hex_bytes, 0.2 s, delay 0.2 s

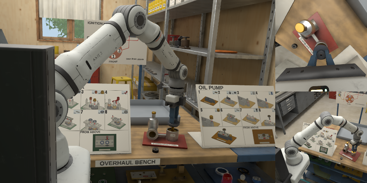R 186 368 1090, 0 100 -1, 55 1 83, 27. Base. Camera 476, 1 22 98, 100 -5 0

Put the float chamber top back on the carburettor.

801807850800800800D3D800800800
